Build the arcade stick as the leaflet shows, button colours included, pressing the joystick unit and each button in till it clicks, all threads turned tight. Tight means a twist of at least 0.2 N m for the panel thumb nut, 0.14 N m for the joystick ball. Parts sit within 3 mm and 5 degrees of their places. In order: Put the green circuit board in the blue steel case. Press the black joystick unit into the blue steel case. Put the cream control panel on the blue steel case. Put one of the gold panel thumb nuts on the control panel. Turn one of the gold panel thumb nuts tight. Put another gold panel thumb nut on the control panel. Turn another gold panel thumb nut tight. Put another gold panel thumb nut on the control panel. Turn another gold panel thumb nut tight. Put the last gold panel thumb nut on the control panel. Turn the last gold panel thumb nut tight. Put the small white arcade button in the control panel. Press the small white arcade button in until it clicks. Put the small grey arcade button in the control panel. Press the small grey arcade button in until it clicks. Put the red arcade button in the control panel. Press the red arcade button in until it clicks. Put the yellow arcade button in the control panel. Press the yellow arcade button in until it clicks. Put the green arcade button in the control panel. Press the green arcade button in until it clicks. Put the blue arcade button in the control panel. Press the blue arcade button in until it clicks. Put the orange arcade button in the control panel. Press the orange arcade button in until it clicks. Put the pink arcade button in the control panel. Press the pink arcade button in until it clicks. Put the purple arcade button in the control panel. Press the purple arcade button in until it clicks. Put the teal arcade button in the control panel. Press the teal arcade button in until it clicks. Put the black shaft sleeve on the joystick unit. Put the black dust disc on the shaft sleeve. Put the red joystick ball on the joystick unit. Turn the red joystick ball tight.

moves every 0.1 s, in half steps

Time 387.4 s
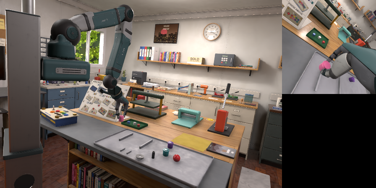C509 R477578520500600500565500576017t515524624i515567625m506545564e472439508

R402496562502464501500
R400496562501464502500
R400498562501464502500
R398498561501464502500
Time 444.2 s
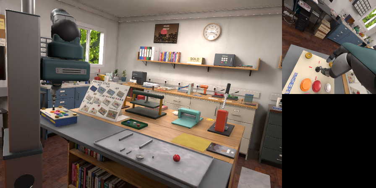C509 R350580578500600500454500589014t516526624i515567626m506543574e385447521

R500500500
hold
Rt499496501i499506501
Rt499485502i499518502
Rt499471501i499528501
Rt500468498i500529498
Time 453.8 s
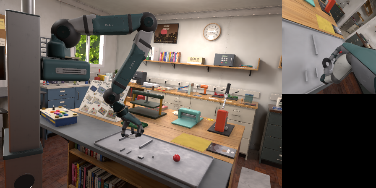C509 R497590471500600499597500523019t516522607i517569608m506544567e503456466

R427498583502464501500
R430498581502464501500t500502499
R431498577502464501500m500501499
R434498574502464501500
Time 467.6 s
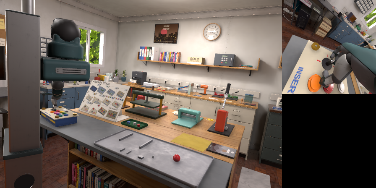C509 R351597579500600500454500589031t516515607i516578608m506544576e383463525

hold
hold
hold
R500480500
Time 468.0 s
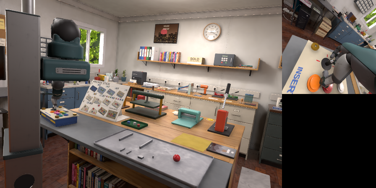C509 R351597579500600500454500589031t516515607i516578608m506544575e383463525

R500460500
R500444500
R501438498
R501444498
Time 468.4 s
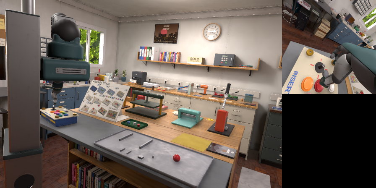C509 R351584579500600501454499589031t516515607i516578608m506544575e384453523

R501456498
R500476500
R500492500
hold
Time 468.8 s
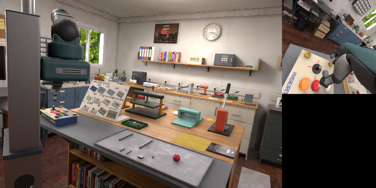C509 R351580579500600500454500589031t516515607i516578608m506544575e385447522

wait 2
Rt501499503i500503505m500500503
Rt502492512i501512514m499505522
Rt500483516i502521516m499528544
Rt497477512i504522510m499552544
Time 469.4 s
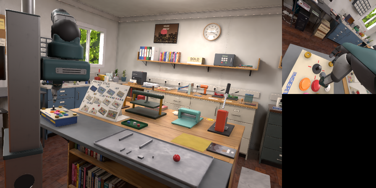C509 R351580579500600500454500589048t518507619i517592622m505548598e385447522

Rt499482505i505511504m500552527
Rt500490500i506504500m502538508
Rt500496499i504502500m502518501
hold
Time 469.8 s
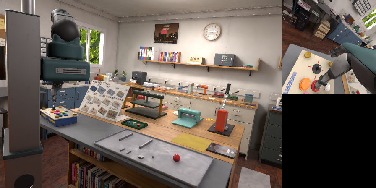C509 R351580579500600500454500589096t516489623i523605625m506604626e385447522

R502498499500502500500t499507501i501493501m500494499
R519490493500504500500t500512501i500487501m500489499
R539484487500506500500t500513501m500489500
R565488478500510500500t500512500m500488500
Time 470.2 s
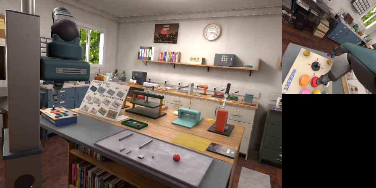C509 R355578577500600500456500590080t516499625i523592627m506595625e387445521

R586496470500514500500t500511500i500493499m500488500
R600502467500516500500t500512500i500490500m500488500
R604506466500518500500t500511500i500489500m500489500
R607506465498520499500t500503500i500491500m500495500
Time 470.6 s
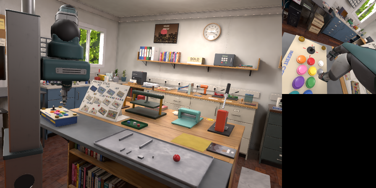C509 R375578570499600501467499594054t515513625i523583626m506581625e396440523

R607506463498520499500t500502500i500496500m500496500
R607506463500520500500t500501500
R607506463500522500500t500514498i500494499m500492498
R606506461498524499500t500503499i500497499m500498499
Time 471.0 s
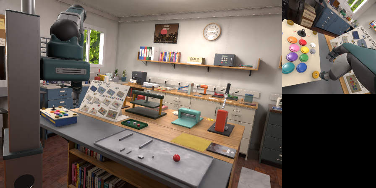C509 R397579562499600500483499599045t515517624i523577626m506576625e408439526

R604506458498524499500t500499500i501500500m500501500
R604504454501524498500
R604506452501526498500
R603506449500528500500
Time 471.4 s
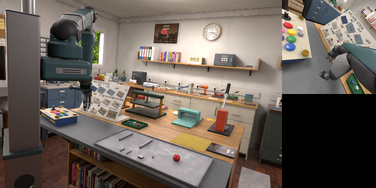C509 R419580553500600500502500600045t515517624i524577625m506577625e423440527

R602506447500530500500
R598504444498530499500
R597504439498530499500
R598506438501532498500
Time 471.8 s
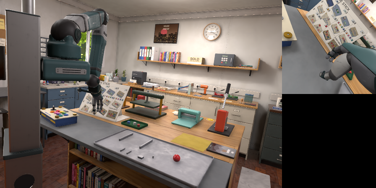C509 R437581543499600500521500598046t515516624i524577626m506577625e440442526

R597506435501534498500
R595506433498534499500
R593504432498536499500
R592504429501536498500
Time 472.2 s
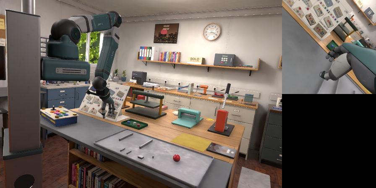C509 R459582527499600500548501588046t515516624i524577626m506577625e459444520

R592504429501538498500
R592506429498538499500
R592506429498538499500
R593504428499536498500
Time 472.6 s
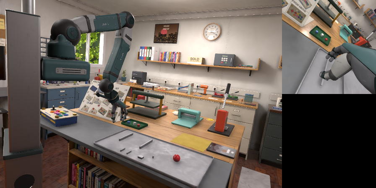C509 R477584513499600500571501571046t515516624i524577626m506577625e478446507

R593504428499536498500
R592504429500536500500
R592504429500534500500
R593504428498532499500
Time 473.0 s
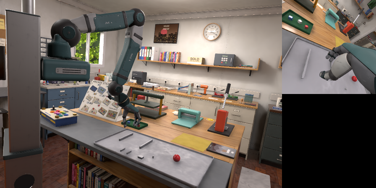C509 R496585498499600500587501550046t515516624i524577626m506577625e491446491

R593504428499530498500
R591504427501530498500
R589504426500528500500
R591502427498526499500
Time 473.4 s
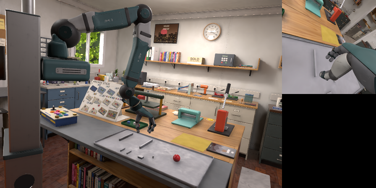C509 R515586484499600501596501529046t515516624i524577626m506577625e498445474

R590502429498524499500
R588504428498522499500
R586504428498520499500
R586504428499520498500
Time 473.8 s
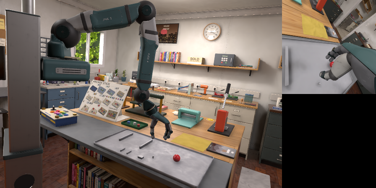C509 R532587471499600500599501515046t515516624i524577626m506577625e501446461

R586506430501518498500
R575516439500514500500
R559526451500510500500
R536536469499506498500
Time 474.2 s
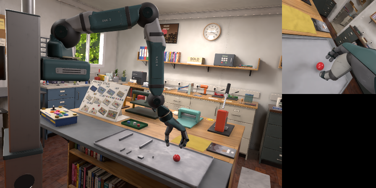C509 R549589458499600500600501503046t515516624i524577626m506577625e504451452

R518540482
R505526491500502500500
R501508496
hold
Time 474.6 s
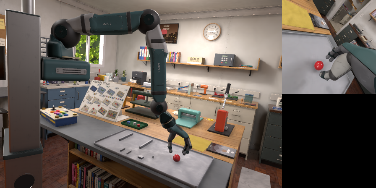C509 R553596455499600500600501500046t515516624i524577626m506577625e505457451

hold
R505510510500496500500
R509522519
R506528516500496500500
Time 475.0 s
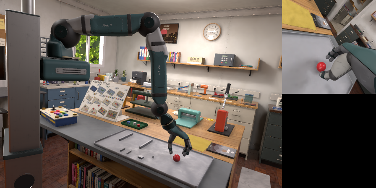C509 R554599457499600500600501502046t515516624i524577626m506577625e506459452

R502528507t500505500i500495500m500496500
R499528502
R500526500t500505500i499494500m500496500
R500518500t500504500i499494500m500496500
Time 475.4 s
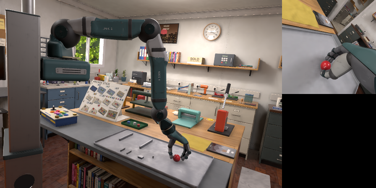C509 R554605457499600500600501503036t515521624i524572626m506573625e507465452

Rt500504500i500494500m500496500
Rt500504500i500494500m500496500
Rt500504500i500494500m500496500
Rt500499500i500499500m500496501
Rm500496500
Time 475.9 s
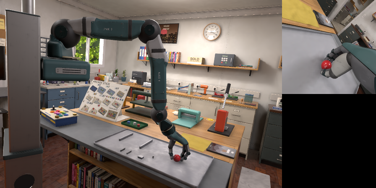C509 R554605457499600500600501503029t515523625i524566626m506568625e507466452

Rt500505499i500496499m500499500
Rt501513497i499493498m500498498
Rt501515497i499492498m500497498
hold
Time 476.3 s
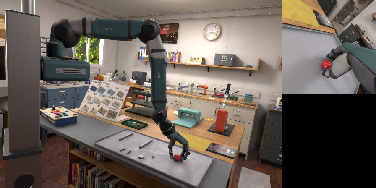C509 R554605457499600500600501503027t515524624i524565626m506567625e507466452

R500496500m500496498
R500478500m500495498
R499456502
R494434505t501513497i499492498
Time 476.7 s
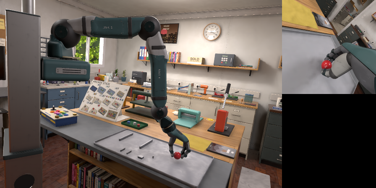C509 R554600458499600500600501503026t515525624i524565626m507567625e506461452

R484420512500498500500
R459430532500492500500t501514497
R434448551500488500500t502516496i498491497m499494498
R421474562500484500500
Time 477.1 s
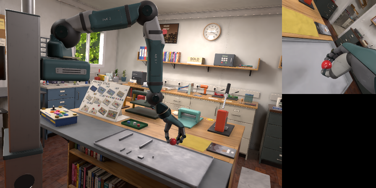C509 R546586464500600500600500508026t515525624i524565626m506567625e502446456

R413490566500482500500
R411498567499480502500t502516496
R412498570499480502500
R412496572502478501500
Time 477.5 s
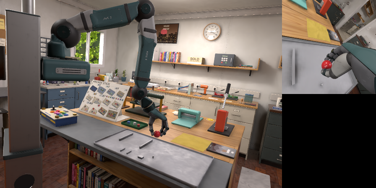C509 R529584475500600500598500520026t515525624i524565625m506567625e499443467

R412496572502476501500
R412498572500474500500
R410498571499472502500
R410498571499472502500
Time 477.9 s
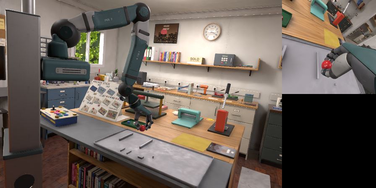C509 R511583490500600500593500538026t515525624i524565625m506567625e494443481

R410496571502470501500
R410496571502468501500
R410498571502466501500
R410498571502466501500
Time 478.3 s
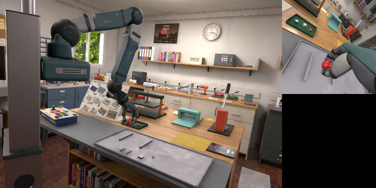C509 R489582506501600500579500561026t515525624i524565625m506567625e485444498

R408498571499464502500
R410496571499464502500
R408496571502464501500
R408496571502464501500
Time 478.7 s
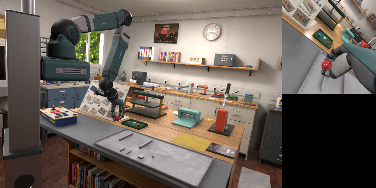C509 R470582520500600500560500580026t515525624i524565625m506567625e470444513

R408498571500462500500
R408496571500464500500
R406496570501466502500
R405496567501466502500
